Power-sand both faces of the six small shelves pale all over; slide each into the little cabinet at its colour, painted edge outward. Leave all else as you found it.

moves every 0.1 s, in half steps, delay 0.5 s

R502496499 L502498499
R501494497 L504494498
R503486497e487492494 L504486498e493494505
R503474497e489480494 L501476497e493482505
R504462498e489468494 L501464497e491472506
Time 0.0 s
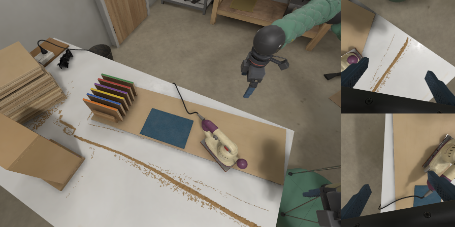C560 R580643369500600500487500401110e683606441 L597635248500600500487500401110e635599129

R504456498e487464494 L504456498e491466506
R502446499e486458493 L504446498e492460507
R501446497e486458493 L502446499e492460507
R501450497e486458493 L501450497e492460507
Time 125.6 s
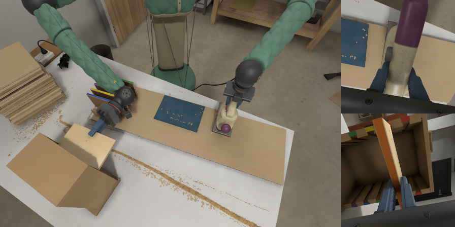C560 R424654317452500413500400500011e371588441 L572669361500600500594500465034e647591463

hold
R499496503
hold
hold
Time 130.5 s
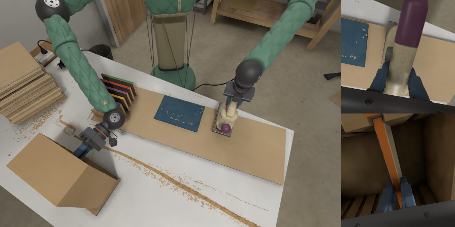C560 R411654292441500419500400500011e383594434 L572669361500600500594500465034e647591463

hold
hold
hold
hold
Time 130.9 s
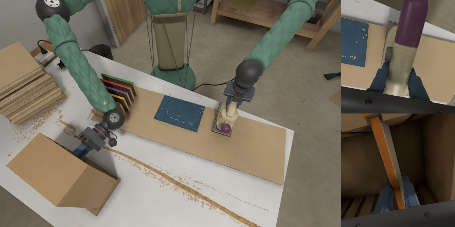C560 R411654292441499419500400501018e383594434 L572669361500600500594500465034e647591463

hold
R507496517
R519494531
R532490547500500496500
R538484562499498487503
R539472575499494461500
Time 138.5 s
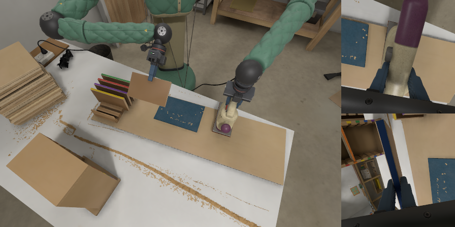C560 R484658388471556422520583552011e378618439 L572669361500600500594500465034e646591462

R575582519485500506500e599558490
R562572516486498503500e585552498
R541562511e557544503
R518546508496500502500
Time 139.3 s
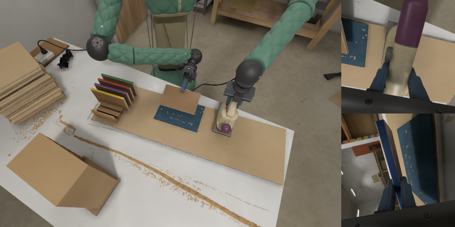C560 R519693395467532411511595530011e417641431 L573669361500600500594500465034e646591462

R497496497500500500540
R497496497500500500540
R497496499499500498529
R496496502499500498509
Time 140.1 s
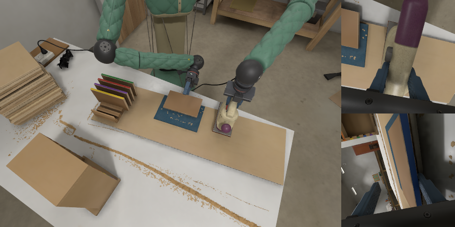C560 R520700395467531411510595529088e419644432 L573669361500600500594500465034e646591462

R509490527502498499500e531456481
R508492525e561390458
R497490520e569370457
R494488517500502500500e547418477
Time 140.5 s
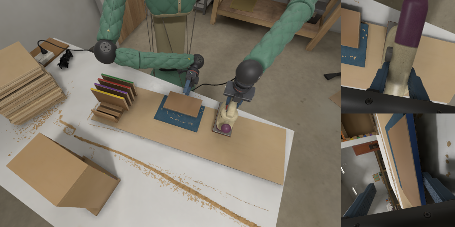C560 R521700398467531411511595529089e420646432 L572669361500600500594500465034e646591462

R493486526502502499500e524460490
R489472548506502498500e530436488
R481456570510502498500e539398484
R477444583512500497500e539390489
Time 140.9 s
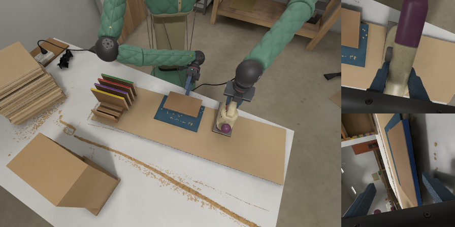C560 R523698403468531410511595529089e430627425 L572669361500600500594500465034e646591462

R474444584511500495500e528402495
R477448576511502495500e519420499 Le483506485
R479458560509502496500e509444501
R484474541e504468500
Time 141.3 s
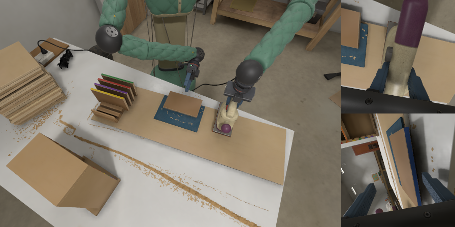C560 R522696409468533411512594531089e434618423 L572669361500600500594500465034e646591462

R490482523504502498500e503482501
R496490512
hold
hold
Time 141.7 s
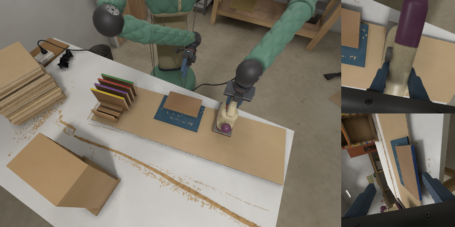C560 R517684427469542414514591539089e441594422 L573669361500600500594500465034e646591462

hold
hold
hold
hold
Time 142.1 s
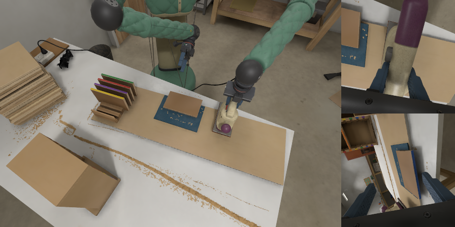C560 R515681431469544416516590541089e442591422 L572669361500600500594500465034e646591462

R495498504
hold
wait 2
R495494489498492501494 L490486508
R491490473496480500469 L481486512
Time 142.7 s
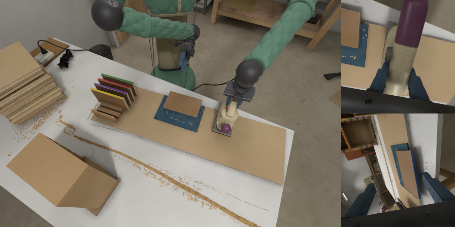C560 R515681431469544416515590541089e441591422 L572669361500600500594500465034e646591462

R480480441491458499500 L463486521
R472474414487436499460e421386519 L450486531
R469468396484422498472e398372531 L430486541
R472468399485420500473e386392538 L424486546
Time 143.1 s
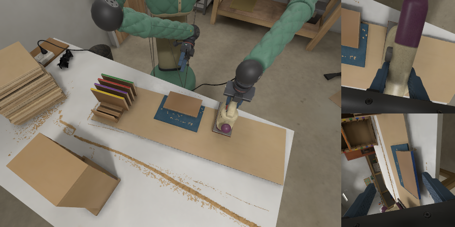C560 R515682431469544416515590541089e441591422 L572669361500600500594500465034e646591462

R484470403487424499500e378428539 L418488548
R496476411490428497493e364480538 L423490549
R512482417491430495500e348536534 L426492545
R522484416491430495500e339586535 L424492546
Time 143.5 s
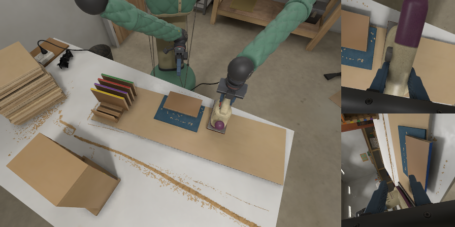C560 R510677413508535407499594535032e426569426 L562669367500600500594500465034e645591461

R526490427494440496495e361618530 L432496540
R530492436495450498500e393634524 L443502536
R535492453497468497500e444622510 L463508526
R542494470499484498500e493588494 L482516518
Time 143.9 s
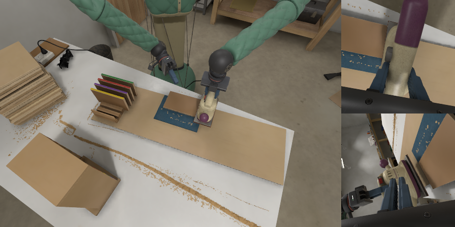C560 R510673395551528418486596524005e406559432 L548669375500600500594500465034e642590459

R543494485 L495520509
R541492490 L502520506
R526494494 L503510503e485518489
L500508504e488514492
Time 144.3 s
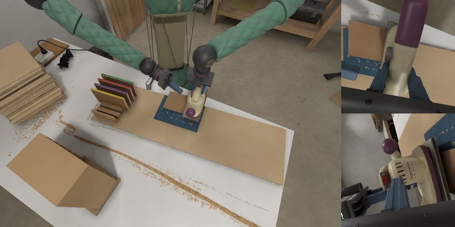C560 R516671380579523444481597513000e378577439 L534671383500600500594500465034e637591455

R507496491 Le482514488
R502496478
R502496473
L498508505
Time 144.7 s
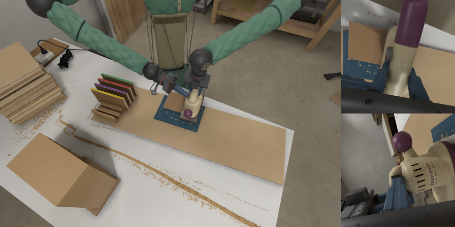C560 R523671376581523447480597512000e378586437 L532676384500600500594500466034e635594454

R496494495
R476496505
R469496508e477512512
hold
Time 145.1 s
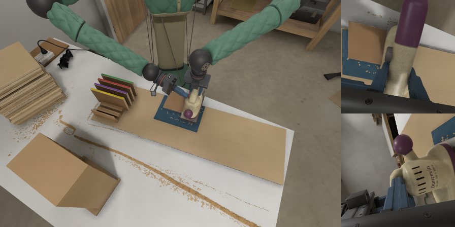C560 R522671374582523447480597512000e378587437 L532676384501600500594499466035e635594454

R495494504
hold
hold
hold
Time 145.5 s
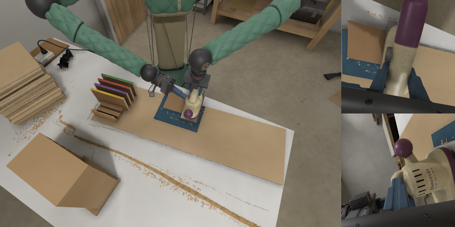C560 R518671374582523447481597512000e373588439 L532676384501600499594499466035e634594454

hold
hold
hold
hold
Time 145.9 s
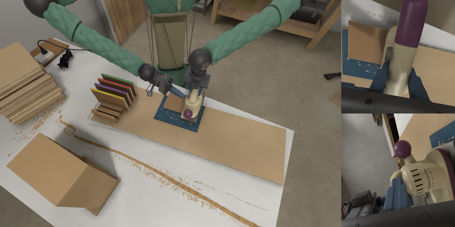C560 R517671375582523447481597513000e373588440 L532676384501600499594499466035e634594454

hold
hold
hold
hold
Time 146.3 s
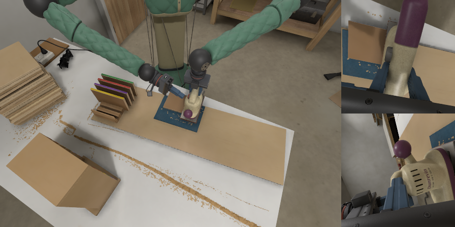C560 R517671375582523447481597513000e373588440 L532676384501600499594499466035e634594454

hold
hold
hold
hold
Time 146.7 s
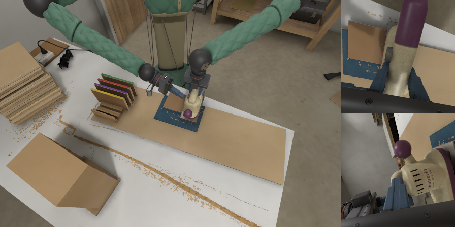C560 R517671375582523447481597513000e373588440 L532676384501600499594499466035e634594454

hold
hold
hold
hold
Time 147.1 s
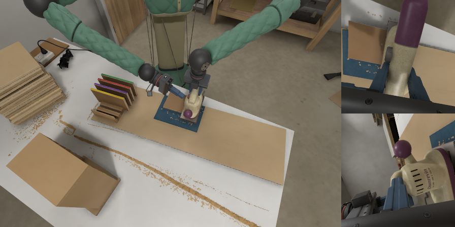C560 R517671375582523447481597513000e373588440 L532676384501600499594499466035e634594454

hold
hold
hold
hold
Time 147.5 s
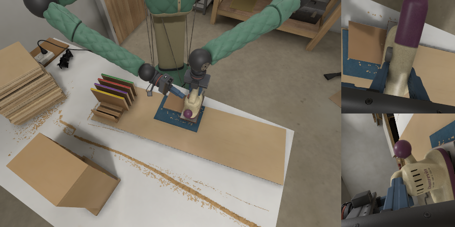C560 R517671375582523447481597513000e373588440 L532676384501600499594499466035e634594454

hold
hold
hold
hold
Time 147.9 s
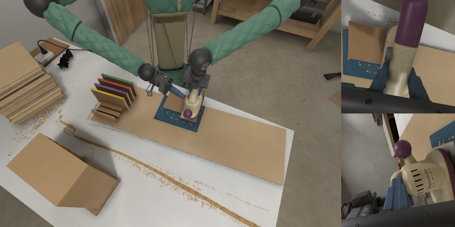C560 R517671375582523447481597513000e373588440 L532676384501600499594499466035e634594454

R503496503
hold
hold
hold
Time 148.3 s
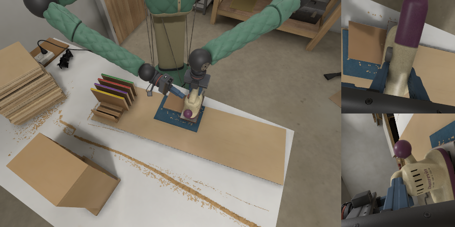C560 R517671375582523447481597513000e373588440 L532676384501600499594499466034e634594454

hold
hold
hold
R499498503 L500508506
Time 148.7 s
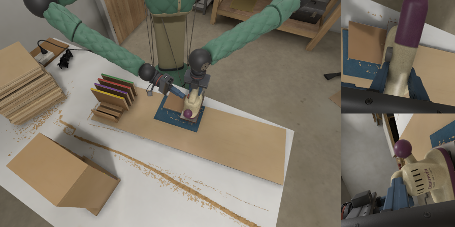C560 R517671375582523447481597513000e373588440 L532676384501600499594499466034e634594454

R496498506 L499508507
R494496507 L495508509
R492496507 L491508510e485512491
R492496507 L489508511e485512491
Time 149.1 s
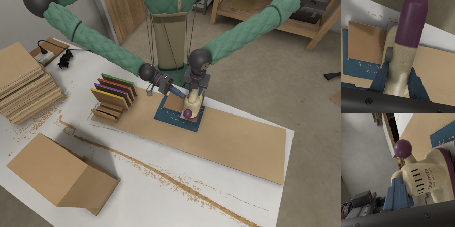C560 R517671375582523447481597513000e373588440 L532676384501600499594499466034e634594454

R491496506 L490508508e488516492
R491494504 L489508509e482516488
R491496506 L489508511e485512491
R490500508 L491508510e485516491
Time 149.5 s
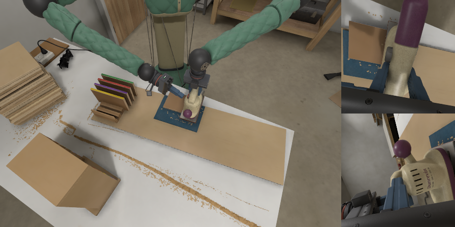C560 R516671375582523447481597513000e372588441 L531676384501600499594499465034e634594453

R490498508 L489508511e485518491
R491492506 L487508512e485514491
R492498507 L489508511e485514491
R491498506 L489508511e485518491
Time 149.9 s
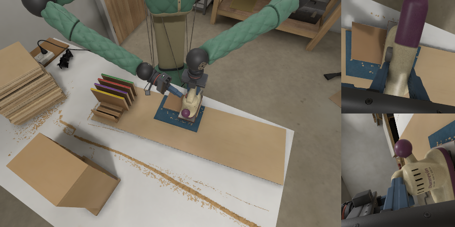C560 R514671376582523447481597513000e370588441 L529676385501600499594499465034e633594453

R491496506 L489508511e485518489
R492498507 L489508509e485516491
R491494506 L489508511e485514491
R490502508 L489508511e483518490
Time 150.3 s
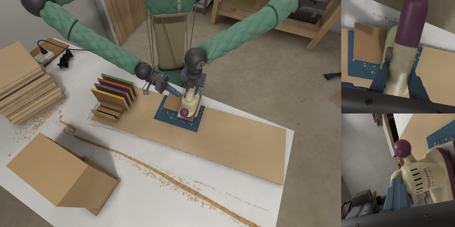C560 R512671377582523447481597513000e368589443 L527676386501600499594499465034e632594452

R491494506e488528507 L489508509e487514490
R492498507e486538508 L489508511e485520489
R491496506e486536508 L489508511e485516491
R491498506 L489508511e483516490
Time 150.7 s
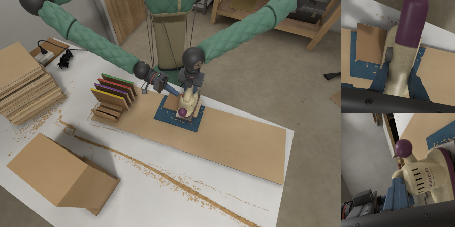C560 R510671378582523447481597513000e366588444 L525676386501600499594499465034e631593451

R492496507 L491508510e483516490
R492494507 L491508510e483516490
R491496506 L489508511e483518490
R491498506 L491508510e483516490
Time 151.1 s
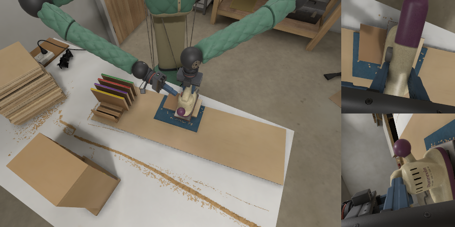C560 R508671379582523447481597513000e362592447 L523676387501600499594499465034e629594451

R492496507 L489508511e483516490
R492496507 L491508510e484514492
R492498507 L491508510e485516491
R494498507 L489508511e484518492
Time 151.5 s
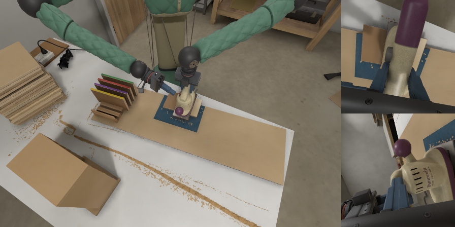C560 R506671379582523447481597513000e360593448 L521676388501600499594499465034e628594450

R494492507 L489508511e483516490
R491504510 L491508510e489518494
R493492505 L490508508e485516491
R492502507 L491508510e484518492
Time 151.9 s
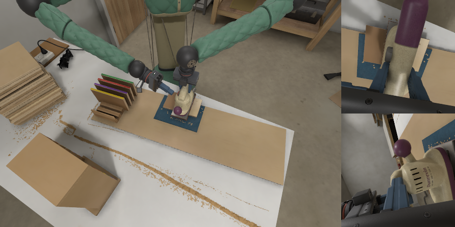C560 R504671380581523447481597513000e358593450 L519676388501600499594499465034e627594449

R493492505 L491508510e489514494
R492500507 L491508510e486514493
R493492505 L491508510e486514493
R492498507 L491508510e489518494
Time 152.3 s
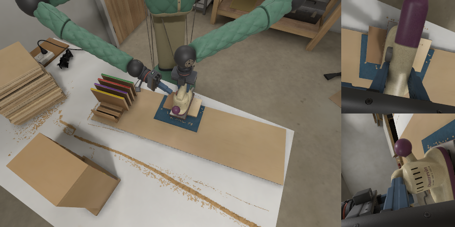C560 R502671381582523447481597512000e356593451 L517676389501600499594499465034e626594449

R492496507 L490508508e489518494
R494496507 L490508508e485516491
R494496507 L492508507e489516494
R494496507 L491508510e489516494
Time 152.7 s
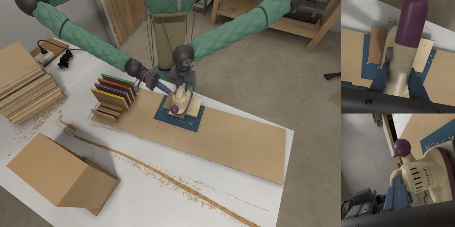C560 R500671382582523447481597513000e354594453 L515676390501600499594499465034e624594448

R492502507 L489508511e486520493
R491492506 L491508510e486516493
R492498507 L492508507e486516493
R492498507 L491508510e486516493
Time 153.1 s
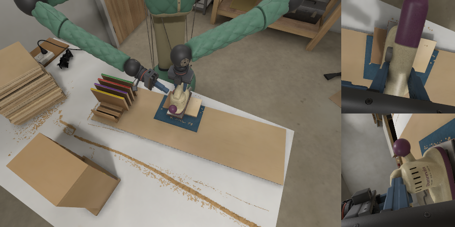C560 R498670383582523447481597512000e352593454 L513676390501600499594499465034e623594447

R493498505 L489508511e484516492
R491496506 L489508511e484516492
R494496507 L492508507e484516492
R494496507 L491508510e486516493
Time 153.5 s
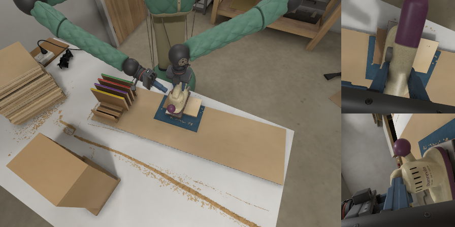C560 R496671384582523447481597513000e350594456 L511676391501600499594499465034e622594446

R494498507 L491508510e486520493
R492496507 L489508511e484518493
R492496507 L489508511e484518492
R492496507 L491508510e486520493
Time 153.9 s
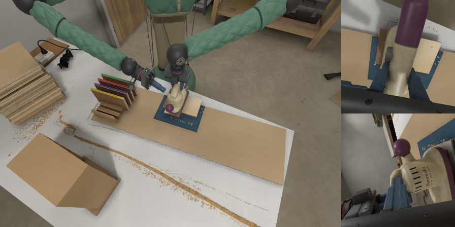C560 R494671384582523447481597513000e348595457 L510676392501600499594499465034e621594446

R493492505 L491508510e484514493
R492502507 L491508510e484514492
R494496507 L492508507e484516493
R496492506 L490508508e484516492
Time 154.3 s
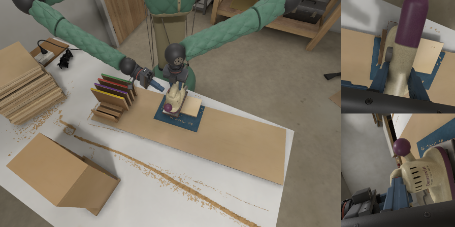C560 R491671386582523447481597513000e346596459 L507676393501600499594499465034e619594445

R495502509 L491508510e487520494
L493508509e486514493
L495508509e490518496
Le489516494
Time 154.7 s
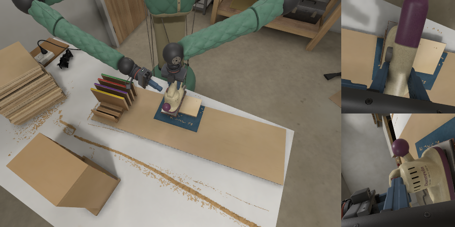C560 R490670386582523447481597512000e344595461 L505676394501600500594499465034e618594444

hold
L500508506
hold
hold
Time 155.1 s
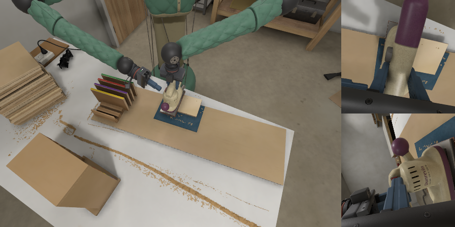C560 R489670387582523447481597512000e343596462 L504676394501600499594499465034e617594444

hold
hold
R503496503
hold
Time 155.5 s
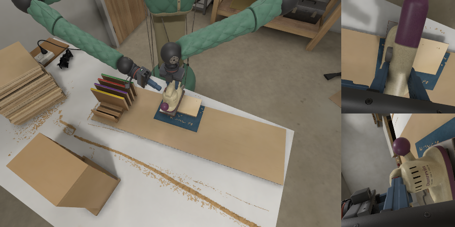C560 R489671387582523447481597513000e344596462 L504676394501600499594499465034e617594444

hold
hold
hold
hold
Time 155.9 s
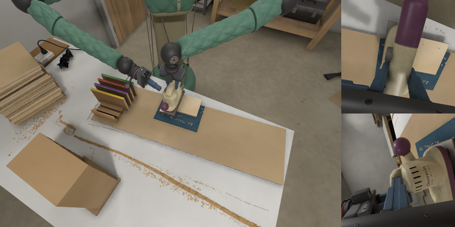C560 R489671387582523447481597513000e344596462 L504676394501600499594499465034e617594444

hold
hold
hold
hold
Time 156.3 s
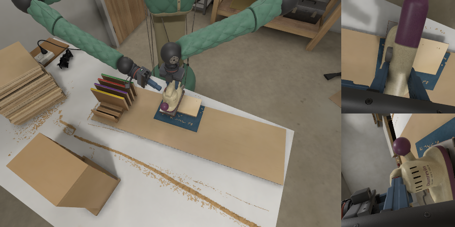C560 R489671387582523447481597513000e344596462 L504676394501600499594499465034e617594444

hold
hold
hold
hold
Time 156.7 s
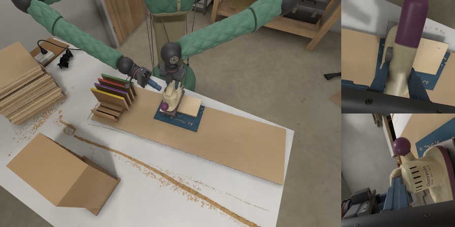C560 R489671387582523447481597513000e344596462 L504676394501600499594499465034e617594444

hold
hold
hold
hold
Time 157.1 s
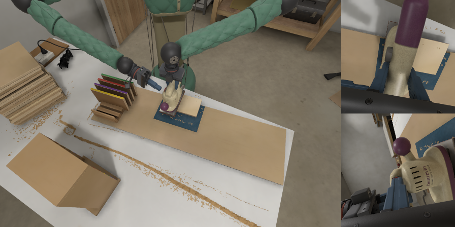C560 R489671387582523447481597513000e344596462 L504676394501600499594499465034e617594444

hold
hold
hold
hold
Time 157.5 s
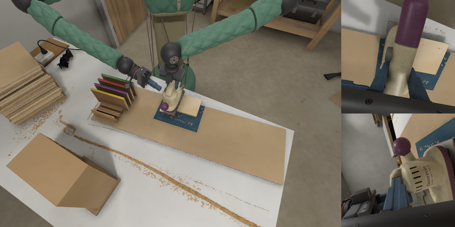C560 R489671387582523447481597513000e344596462 L504676394501600499594499465034e617594444

R505496502
R509496501
R513496499
R520496496
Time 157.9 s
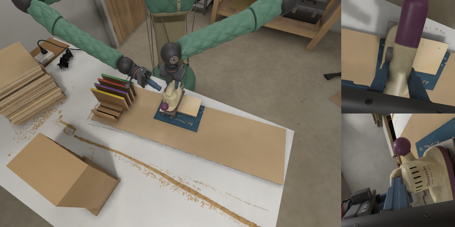C560 R489671387582523447481597513000e344596462 L503676394501600499594499465034e617594444

R526496494
R527496493
R524496495
R518496497
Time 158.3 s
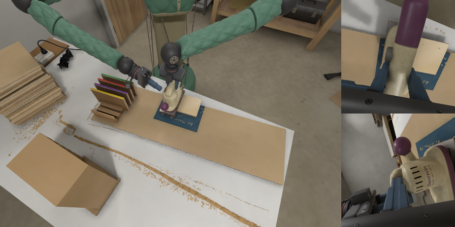C560 R489671386582523447481597513000e344595461 L503676394501600499594499465034e617594444

R517496500
R520496511
R524496523e519500484 Le491516493
R521496520e519500484
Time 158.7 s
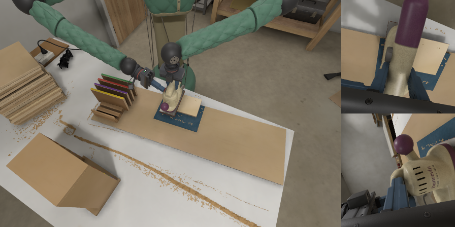C560 R493671385582523447481597513000e348595458 L504676394500600500594499466034e617594444

R515496511
R497498514
R479498522
R478498515
